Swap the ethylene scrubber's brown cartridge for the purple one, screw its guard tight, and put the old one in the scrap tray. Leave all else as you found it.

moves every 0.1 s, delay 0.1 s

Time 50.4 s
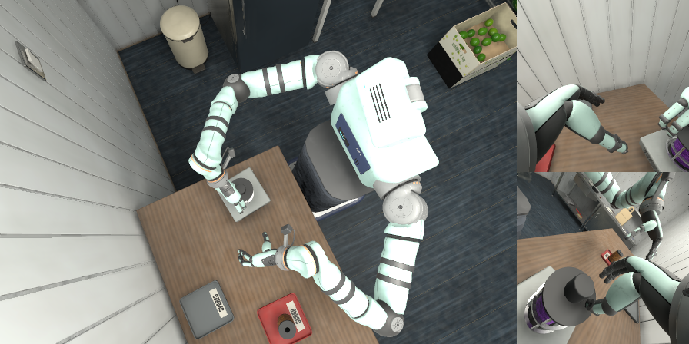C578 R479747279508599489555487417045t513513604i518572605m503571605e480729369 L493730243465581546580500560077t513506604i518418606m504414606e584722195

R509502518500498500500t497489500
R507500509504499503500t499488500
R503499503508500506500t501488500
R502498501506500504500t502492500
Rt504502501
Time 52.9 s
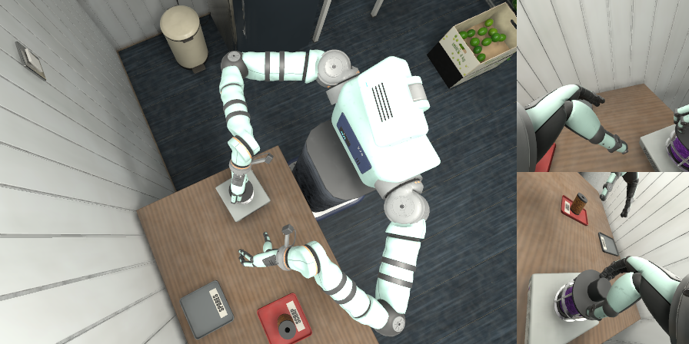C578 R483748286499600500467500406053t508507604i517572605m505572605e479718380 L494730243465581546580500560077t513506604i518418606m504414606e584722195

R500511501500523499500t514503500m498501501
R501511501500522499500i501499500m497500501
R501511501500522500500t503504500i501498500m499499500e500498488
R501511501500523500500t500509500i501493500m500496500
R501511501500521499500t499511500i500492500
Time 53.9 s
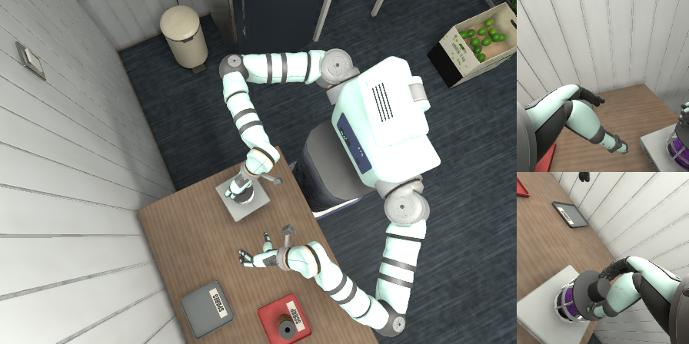C578 R483748286499600500419499441047t510510604i518570605m504570605e479708372 L494730243465581547580500560077t513506604i518418606m504414606e584722195

R500505502t503499501
R499499502
R499496502500498500500
R501494502500494500500t502499500i500501500
R502494502500489500500t501498500i500502500m500501500
R502496502500485500500t500498500
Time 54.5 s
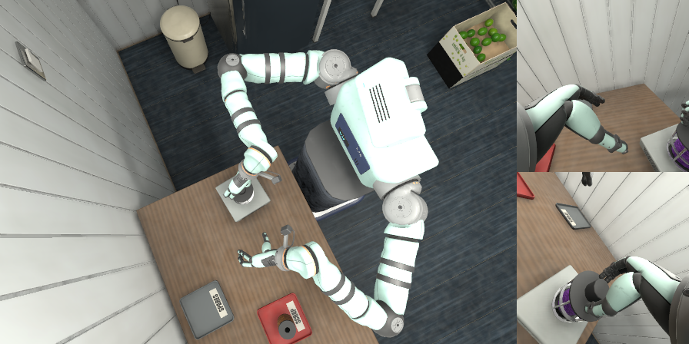C578 R482747286500600501423500436049t513509605i518570605m504571605e479708373 L493730243465581547580500560077t513506604i518418606m504414606e584721195

R501498502500487500500i500501500
R500499501499491500500
R500500501500490500500
R501500501500489500500
R501505501500493500500
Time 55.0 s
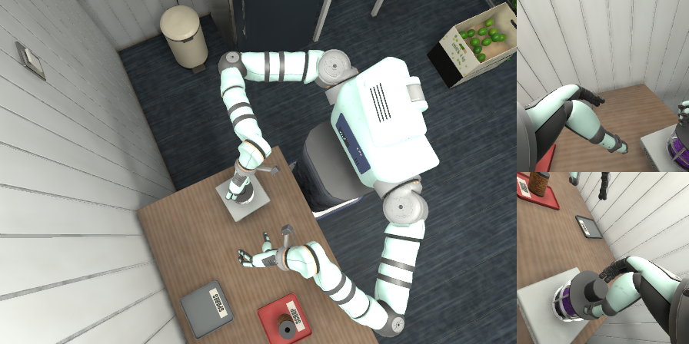C578 R482746286500600500440500420052t513507605i518572605m504572605e479712377 L493730243465581547580500560077t513506604i518418606m504414606e584721195

R501509501
R501510501500504500500
R501512501500510500500
R500513501500514500500
R499513501500516500500t504499500
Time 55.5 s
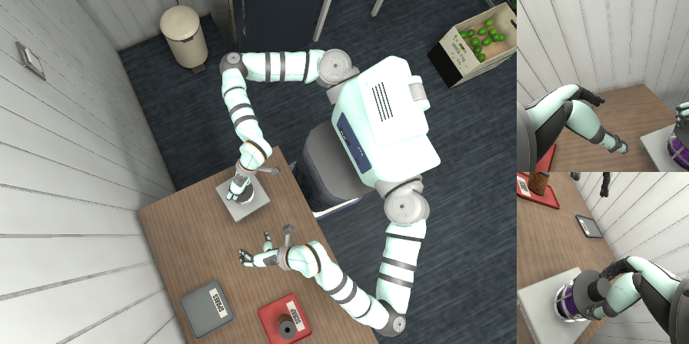C578 R483748286499600500436499423052t508508604i518572605m504572605e479713377 L494730243464581546580500560077t513506604i518418606m504414606e584721195

R498513502500517500500t507499501m499499501
R499513502500518499500t509499501
R499513502500518499500t510500501i498501500
R499513503501518500500t511499501
R499513503501518500500t512500501i498502500
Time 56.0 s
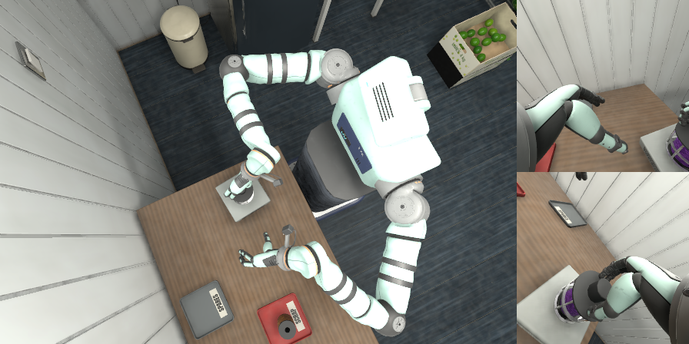C578 R483748286499600500416499446051t507507604i519571605m504572605e479708371 L494730243465581547580500560077t513506604i518418606m504414606e584722195

R499513502500517500500t513500501i498502500m498500501
R500513502500511500500t514500501
Rt515500501
Rt516500501
Rt517500500
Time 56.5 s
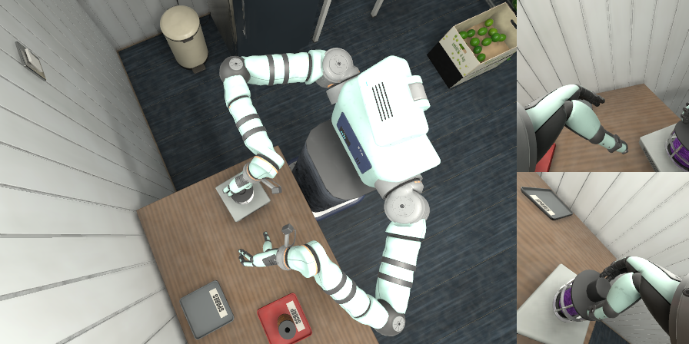C578 R482748287499600500408499462052t508507604i517572605m503571605e480703367 L494730243465581546580500560077t513506604i518418606m504414606e584722196

R501511501t517498500i499504500m499503501
R502503500t518491500i499510500m499510501
R502492500t519484499i499517499m499518501e501495498
R501478500t513479496i500516498m499525499e502489499
R501468503t493489499i501509499m500514499
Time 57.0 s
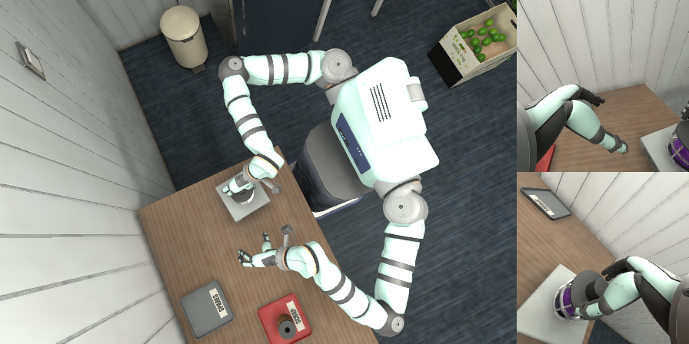C578 R482746286499600501407500462076t526496604i516586605m502584606e480702367 L493730243465581547580500560077t513506604i518418606m504414606e584722195

R499466512498497504500t488496500i501501500m501503499
R496469522496493507500t487502501m501497500
R493476530495491509500m501497500
R490482533495490510500t496501500m501498500
R489485534495489511500
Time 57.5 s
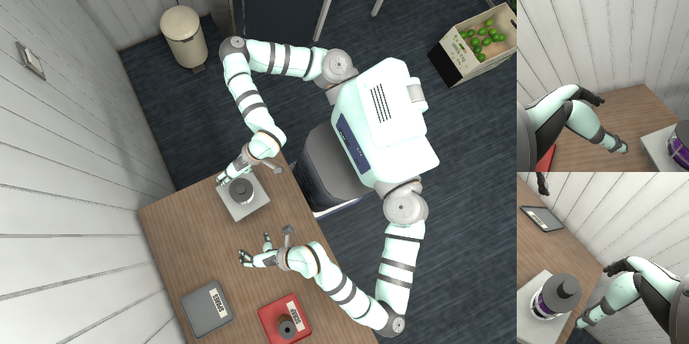C578 R479730296488599493413487453080t514489603i517589604m503591605e481696379 L494730243465581547580500560077t513506604i518418606m504414606e584721195

R491485533495489511500
R492485531495490511500
R493486529496491510500
R495490522497493507500
R496493515498495505500
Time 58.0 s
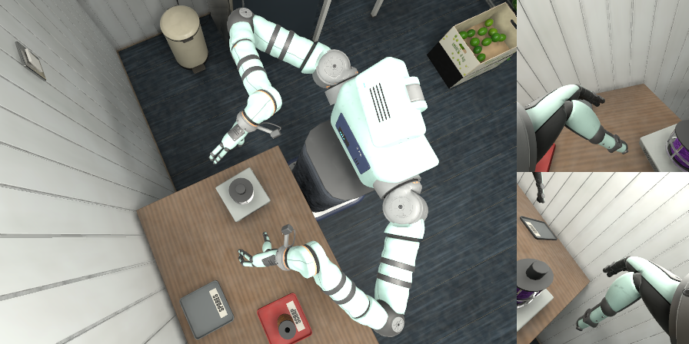C578 R474723312471594480428466440080t513489603i517589604m504590605e486701405 L493730243465581547580500560077t513506604i518418606m504414606e584721195

R498496507
hold
hold
hold
hold
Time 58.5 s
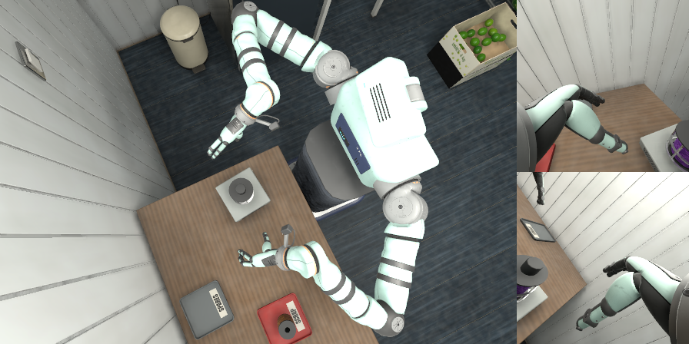C578 R472721315469593478431463438080t513489603i517589604m504590605e489702412 L493730243465581547580500560077t513506604i518418606m504414606e584722195

hold
R501499501
hold
hold
hold
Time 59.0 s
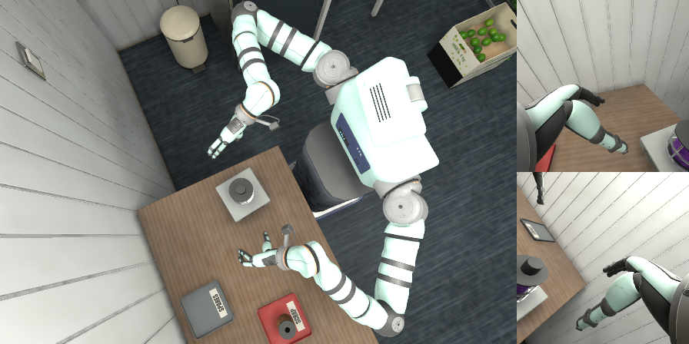C578 R472721315469593478431463438080t513489603i517589604m504590605e489702412 L493730243465581546580500560077t513506604i518418606m504414606e584722195

hold
hold
hold
hold
hold
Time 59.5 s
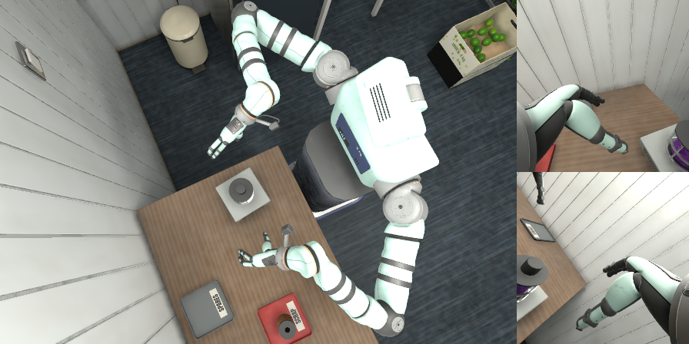C578 R472722315469593479431463438080t513489603i517589604m504590605e489702412 L493730243465581546580500560077t513506604i518418606m504414606e584722195

done
